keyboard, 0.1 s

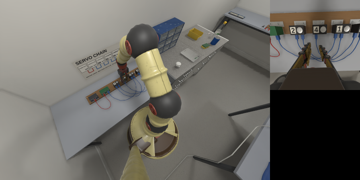R -104 783 534, 0 100 1, 79 0 61, 32. Base. Camera 1728, 0 88 47, 100 0 0

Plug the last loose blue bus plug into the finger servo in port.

> a5 r24 s3
